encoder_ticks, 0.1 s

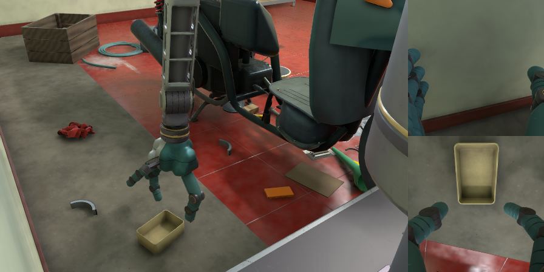R joints 82 98 -1 55 27 9 -34, 151 -672 102, 9 4 -100, 27 -96 -1, 112, tips 0 -71 232, 37 164 206, 0 69 234, -37 161 210. L joints 90 111 12 91 85 60 -130, 459 182 384, 95 -26 -19, -26 -97 3, 202, tips 0 120 232, 37 -117 234, 0 -117 234, -37 -117 234. Torso joints 5. Camera 540 91 853, -47 -72 -51, -84 55 0
2980,3167,2032,2675,2352,2148,1660,112,0,-71,232,37,164,206,0,69,234,-37,161,210,3074,3313,2185,3080,3020,2727,573,202,0,120,232,37,-117,234,0,-117,234,-37,-117,234,5

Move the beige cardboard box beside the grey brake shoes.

2971,3177,2022,2663,2355,2146,1669,114,0,-73,232,37,164,206,0,70,234,-37,166,205,3074,3313,2185,3080,3019,2727,573,202,0,120,232,37,-117,234,0,-117,234,-37,-117,234,5
